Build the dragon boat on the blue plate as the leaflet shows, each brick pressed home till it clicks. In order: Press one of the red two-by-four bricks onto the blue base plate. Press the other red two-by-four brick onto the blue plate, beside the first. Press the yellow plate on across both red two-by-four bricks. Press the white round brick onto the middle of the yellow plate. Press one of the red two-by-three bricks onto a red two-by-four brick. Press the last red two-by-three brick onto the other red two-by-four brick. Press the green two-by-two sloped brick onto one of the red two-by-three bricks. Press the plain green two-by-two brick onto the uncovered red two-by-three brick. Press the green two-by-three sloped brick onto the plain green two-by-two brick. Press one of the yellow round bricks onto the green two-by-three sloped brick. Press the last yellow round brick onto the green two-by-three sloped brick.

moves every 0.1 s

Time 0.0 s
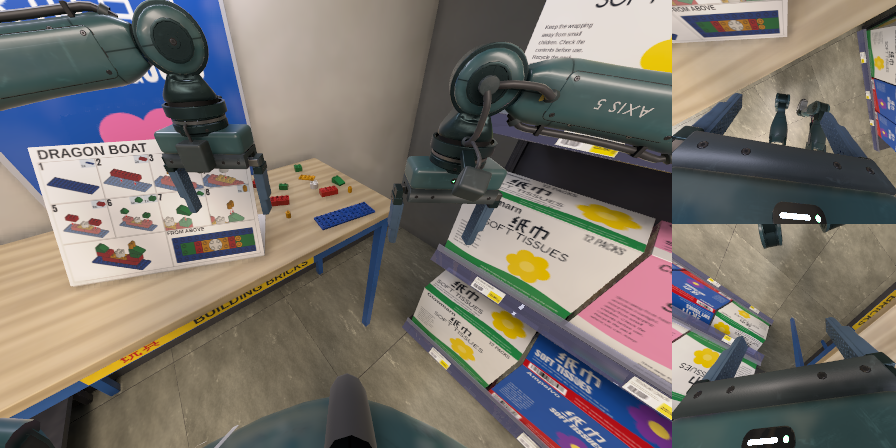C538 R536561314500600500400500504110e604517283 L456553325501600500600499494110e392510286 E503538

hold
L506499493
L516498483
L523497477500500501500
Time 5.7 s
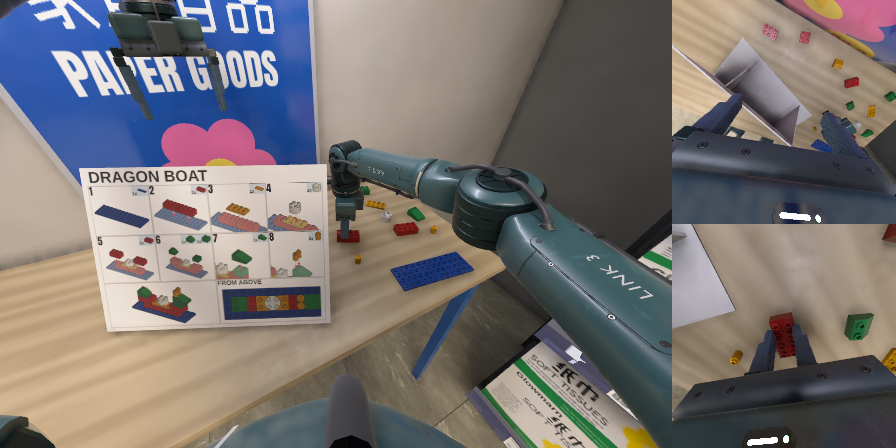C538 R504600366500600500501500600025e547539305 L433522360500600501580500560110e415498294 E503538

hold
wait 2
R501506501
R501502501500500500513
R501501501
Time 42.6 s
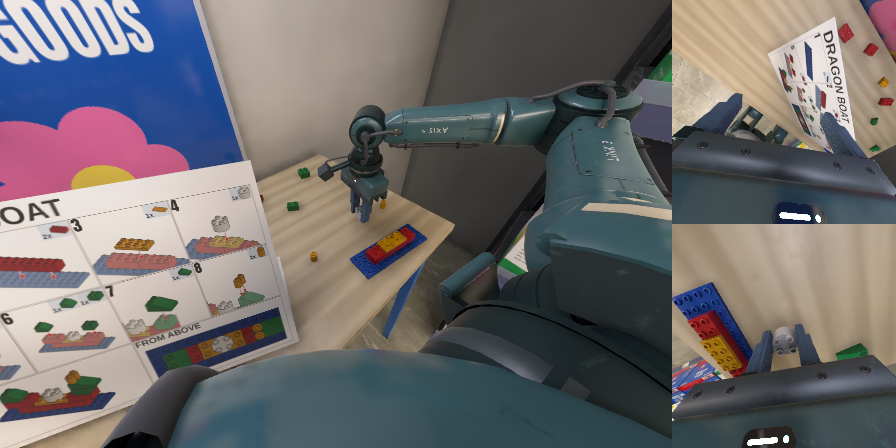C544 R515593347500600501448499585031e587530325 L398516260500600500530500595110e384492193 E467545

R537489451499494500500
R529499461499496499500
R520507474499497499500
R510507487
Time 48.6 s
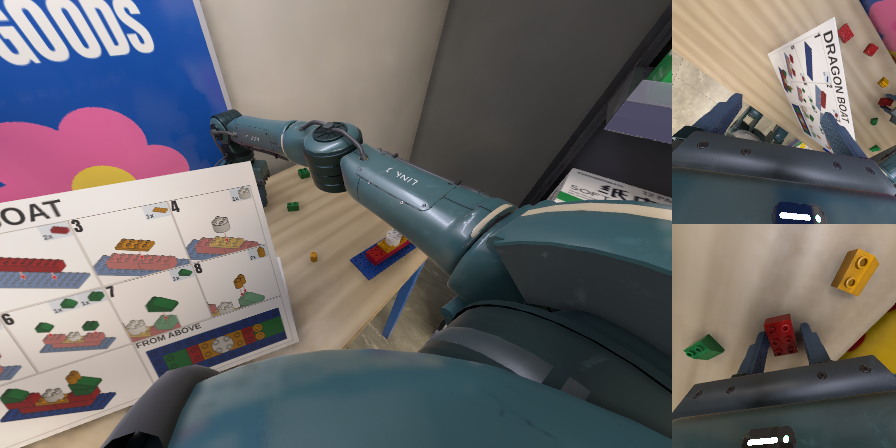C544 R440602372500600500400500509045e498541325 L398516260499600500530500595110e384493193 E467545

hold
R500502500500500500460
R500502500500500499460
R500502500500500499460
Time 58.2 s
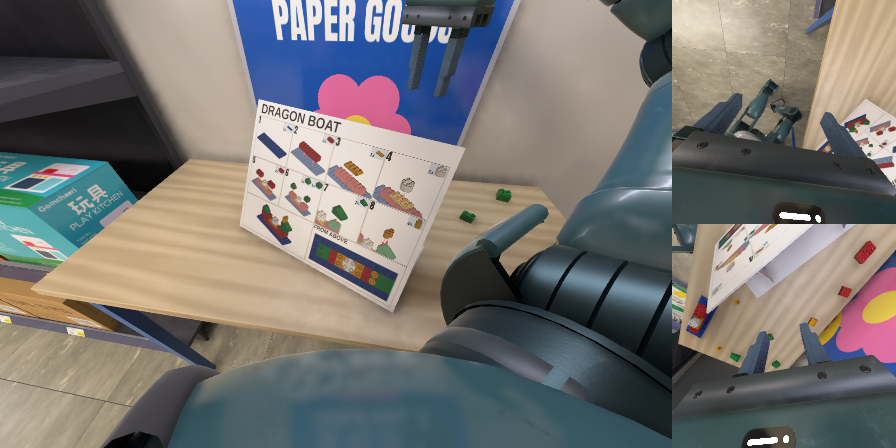C544 R536526353500600500441500581044e590505314 L398516260500600500530500595110e384492193 E467545

B488493574
B488493572
B489493567
B490494562
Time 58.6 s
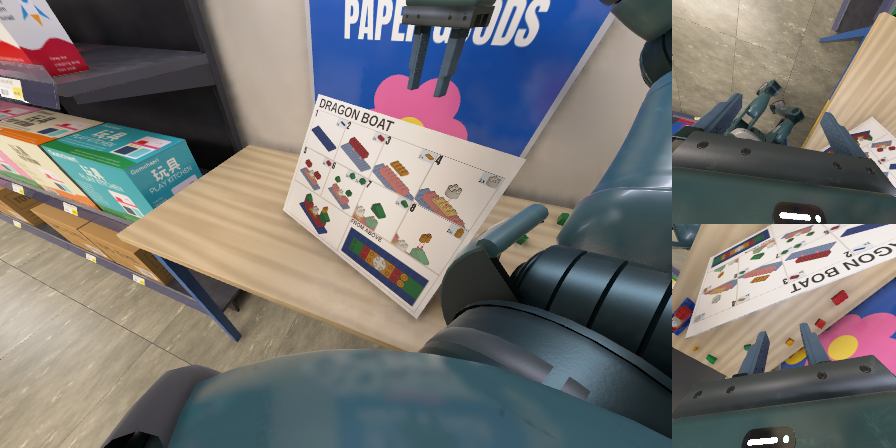C544 R536526353500600500441500581044e590505314 L398516260500600500530500595110e384493193 E467545

B491495558
B492495552
B492496545
B493496538
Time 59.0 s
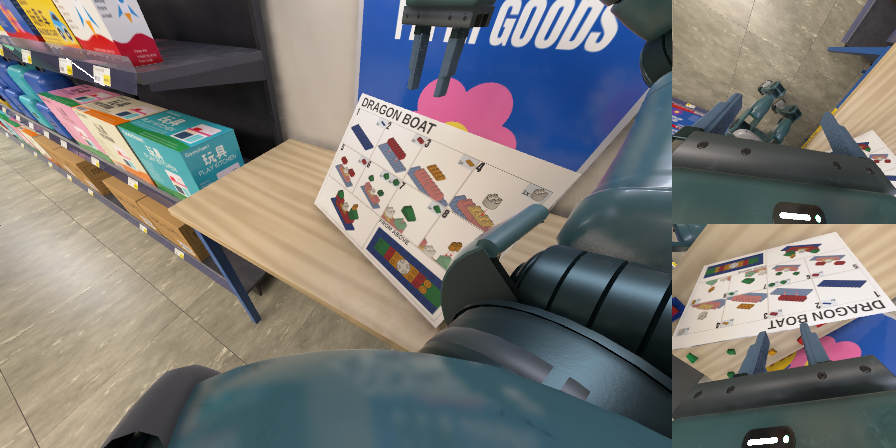C544 R536526353500600500441500581044e590505314 L398516260500600500530500595110e384492193 E467545

B495497533
B496498525
B497499518
B498499510
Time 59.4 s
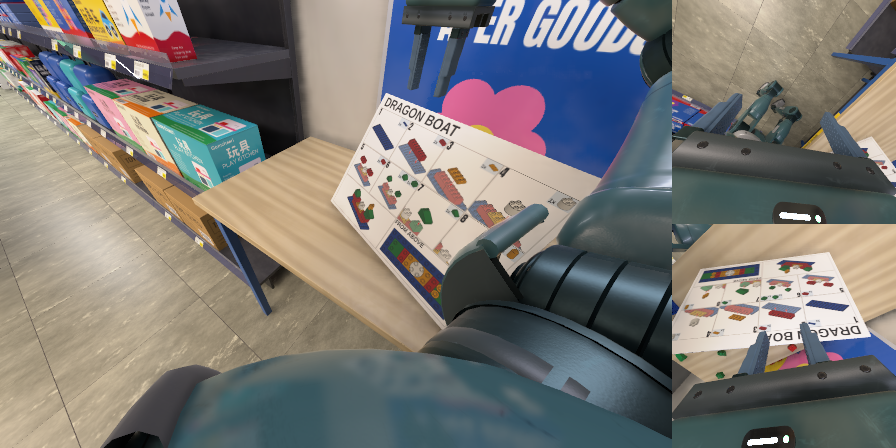C544 R536526353500600500441500581044e590505314 L398516260500600500530500595110e384492193 E467545

hold
hold
hold
hold
R500499500 L500499500
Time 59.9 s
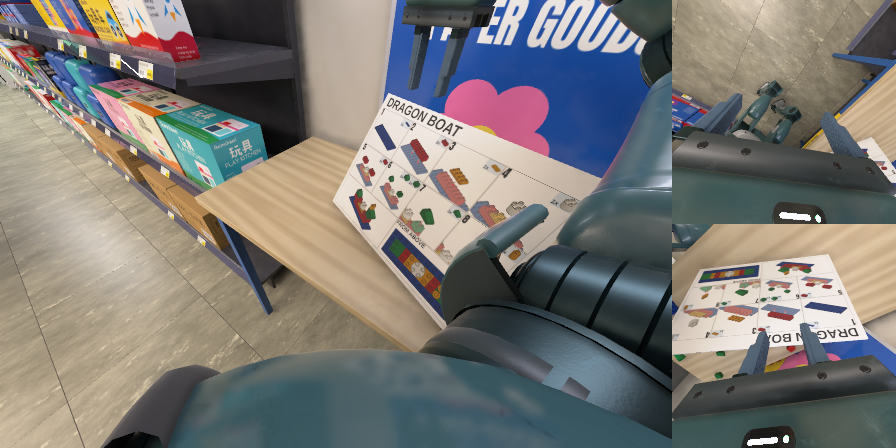C544 R536526353500600500441500581044e590505314 L398516260500600500530500595110e384492193 E467545

R500496500e500496500 L500496500e500496500
R500490500e500490500 L500490500e500490500
R500484500e500484500 L500484500e500484500
R500479500e499480500 L500479500e500480500
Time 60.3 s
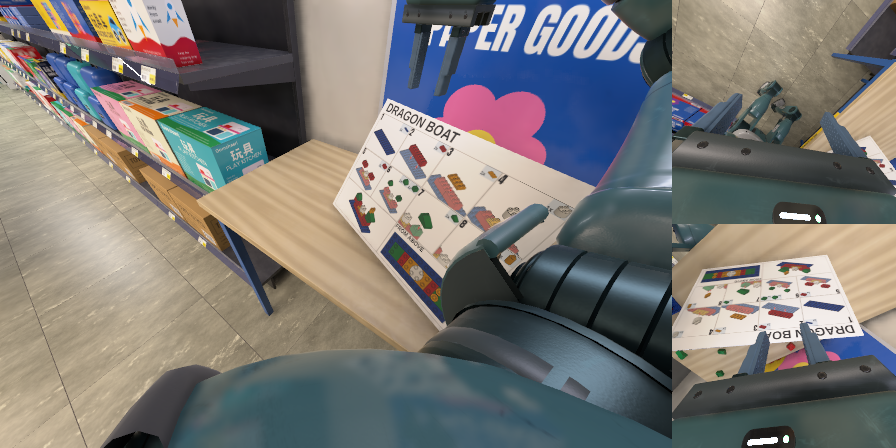C544 R536525353500600500441500581044e590505314 L398516260500600500530500595110e384492193 E467545

R500475500e498477500 L500475500e501478501
R500477500e499478500 L500477500e501479501
R500480500e500480500 L500480500e500480500
R500481500e500480500 L500481500e500480500
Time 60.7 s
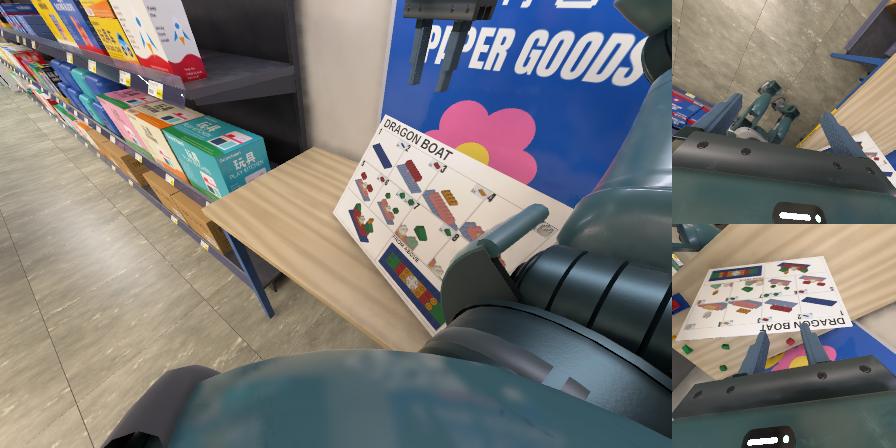C544 R536524353500600500441500581044e590504314 L398514260499600500530500595110e384492194 E467545

R500480500e500480500 L500480500e500480500
R500479500e499480500 L500479500e500480500
R500480500e500480500 L500480500e500480500
R500481500e500480500 L500481500e500480500
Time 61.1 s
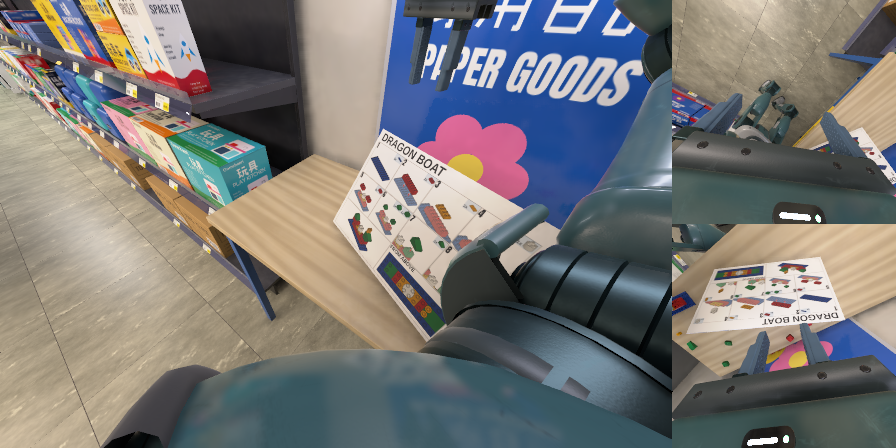C544 R536524353500600500441500581044e590504314 L398514260499600500531500595110e384492194 E467545

R500481500e500480500 L500481500e500480500
R500481500e500481500 L500481500e500481500
R500481500e500481500 L500481500e499481500
R500480500e500480500 L500480500e500480500
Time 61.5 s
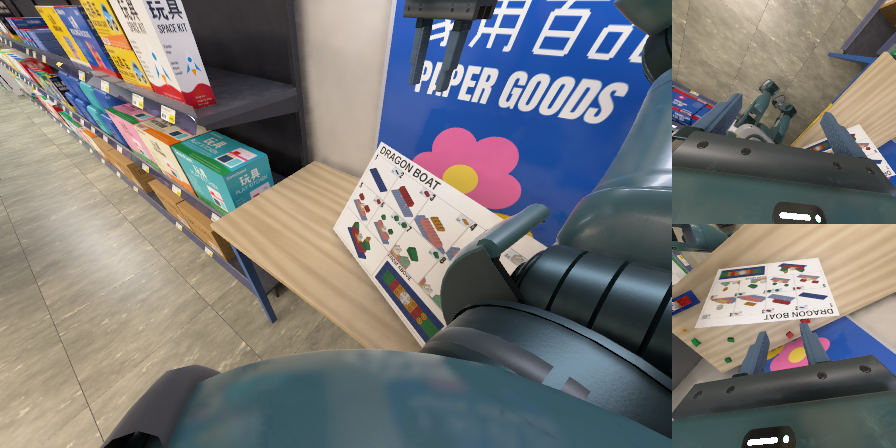C544 R536524353500600500441500581044e590504314 L398514260500600500530500595110e384492194 E467545

R500480500e500480500 L500480500e500480500
R500481500e500481500 L500481500e500481500
R500483500e501482500 L500483500e499482499
R500489500e502485501 L500489500e498484498
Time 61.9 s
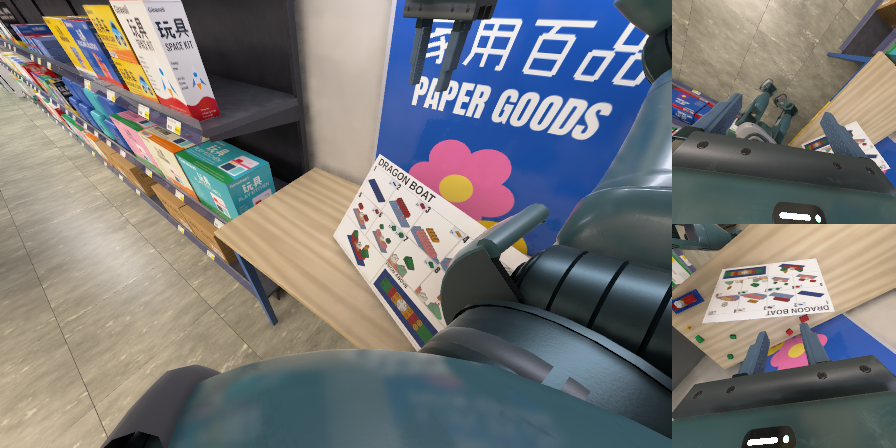C544 R536524353500600500441500581044e590504314 L398515260500600500530500595110e384492194 E467545

hold
hold
R500500500
hold
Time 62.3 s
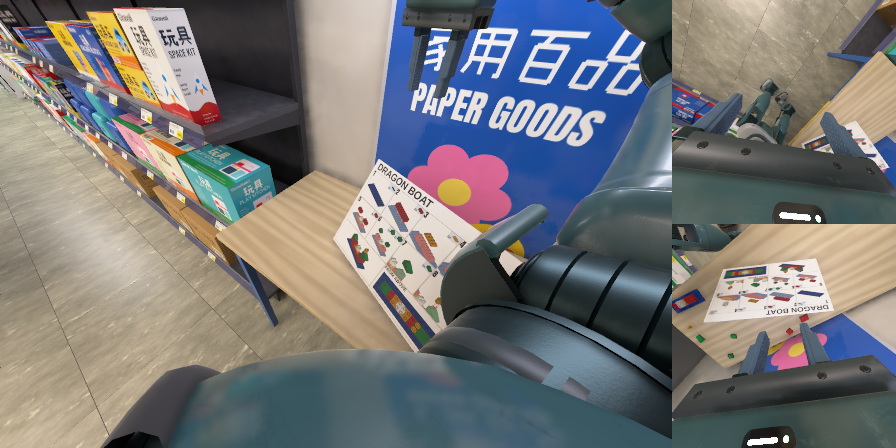C544 R536526353500600500441500581044e591505314 L398516260500600500530500595110e384493193 E467545

hold
R505509509500509500506
R511521520500519500500
R517532532500528500500
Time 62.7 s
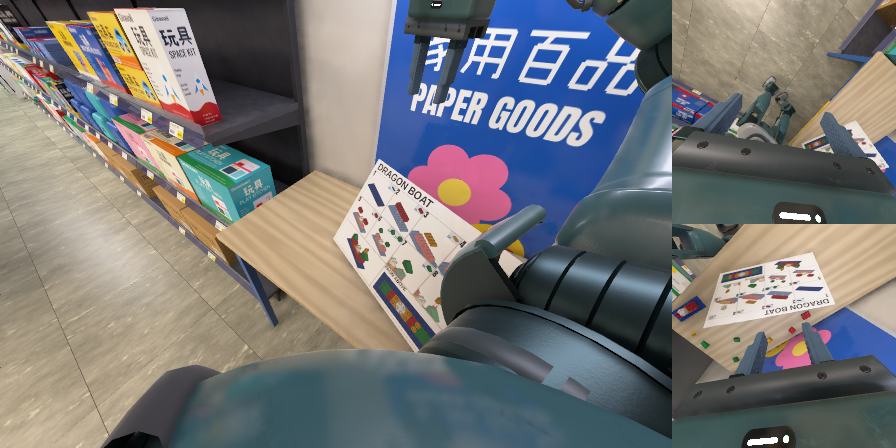C544 R538530357500600500452500588050e591508314 L398516260500600500530500595110e384492193 E467545

R520539538500534500500
R522543541500537500500
R522543541501537500500
R522546539501536500500
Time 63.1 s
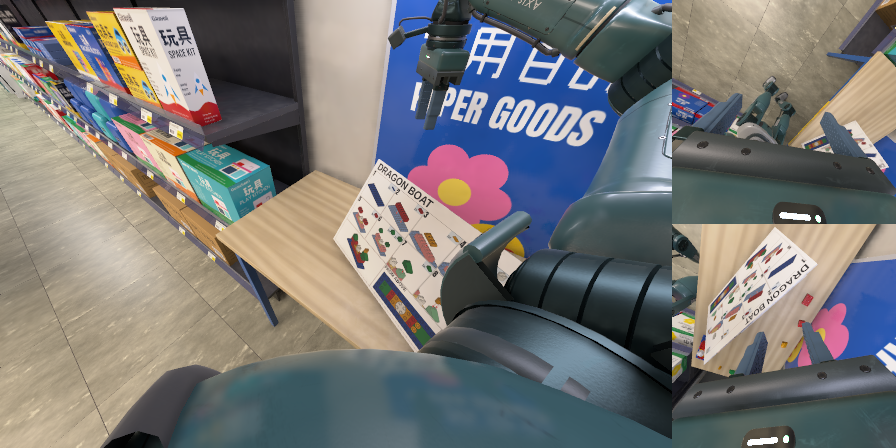C544 R547548374500600500504500600050e592514317 L398516260500600500530500595110e384492193 E467545

R520548536501534500500e496518510
R518551533501530499500e495522511
R516555529501526499500e494520511
R513558524501522500500e494520510
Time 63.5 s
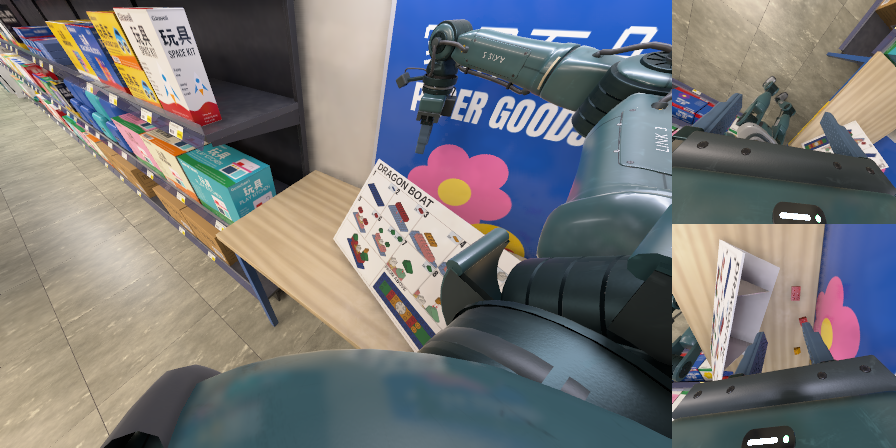C544 R555570388501600500548500588050e589522322 L398516260499600500530500595110e384492193 E467545

R510560519501517500500e494519508
R506561513501511500500e494518507
R503562508501507500500
R502564504
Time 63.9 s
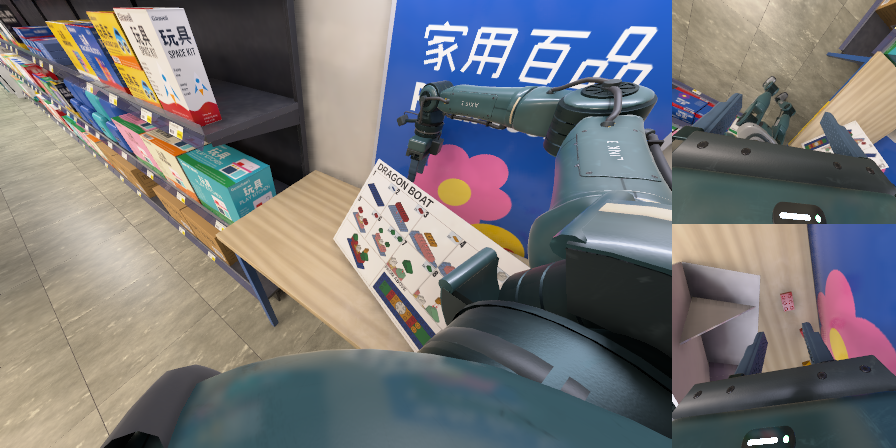C544 R559597395501600500564500577050e586530326 L398516260499600500530500595110e384492193 E467545

R500563501
R500562500
R500560500
R500547500
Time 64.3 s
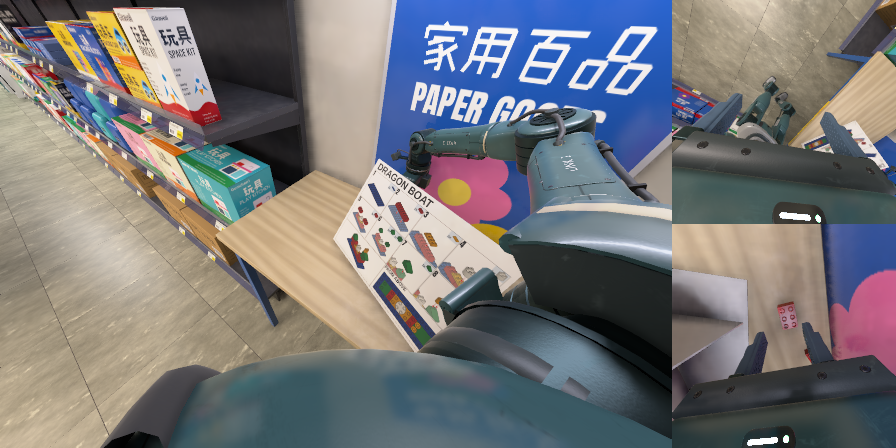C544 R559624395501600500565500576050e581539330 L398516260500600500530500595110e384492193 E467545

R500533500
R500517500
hold
R499500500
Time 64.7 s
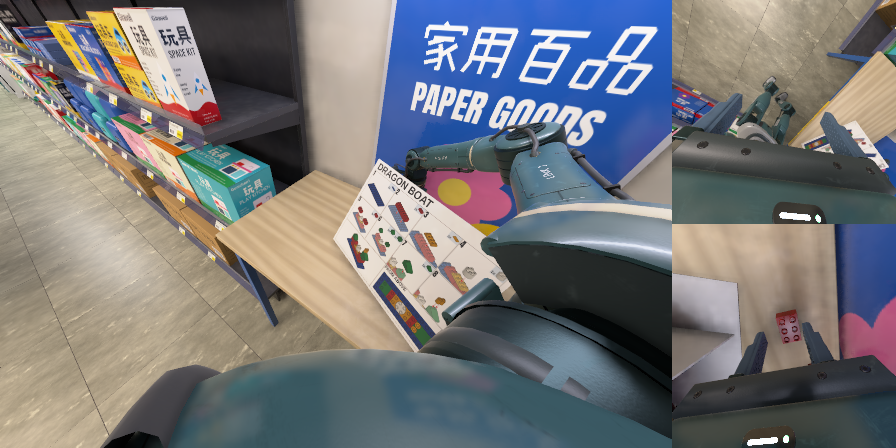C544 R559634395500600500565499576050e578544331 L398516260500600500530500595110e384492193 E467545

hold
hold
hold
R501505505500500500496
R502510508
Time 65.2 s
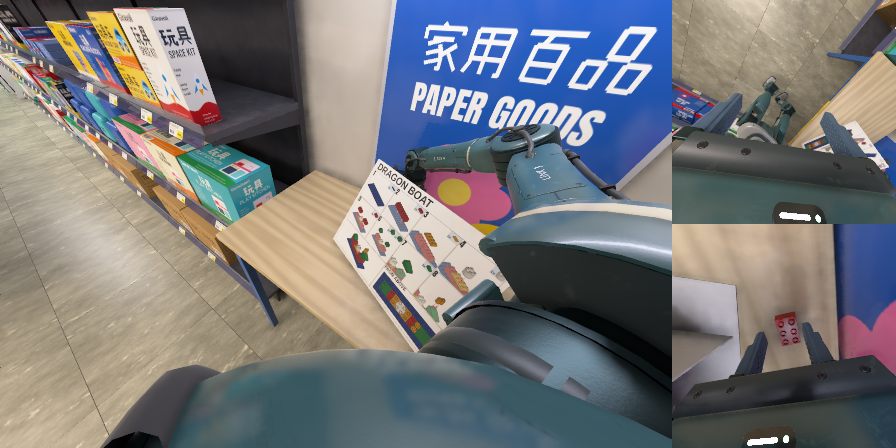C544 R559635397500600500565499576046e577545332 L398516260499600500530500595110e384492193 E467545

R501515506500499500500
R501516503
R500515501
R500513500
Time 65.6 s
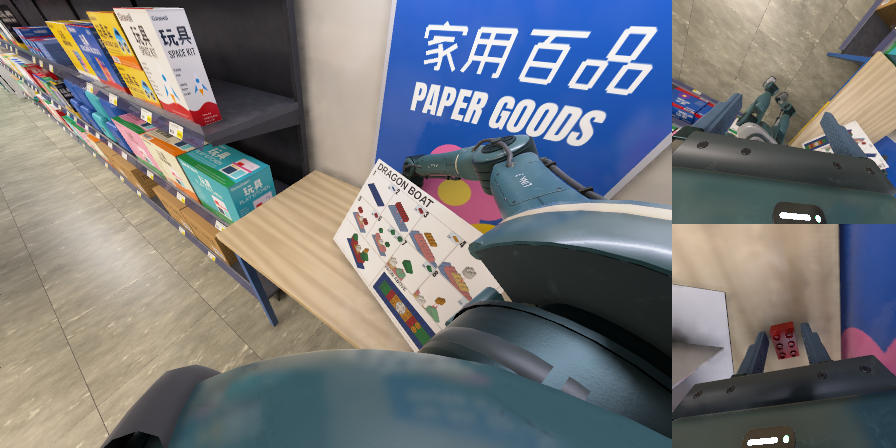C544 R559642398500600500564500577046e572550333 L398516260499600500530500595110e384492193 E467545

R500508500
R500503500
hold
R500500500500500500460
R500500500500500500460
R500500500500500500460
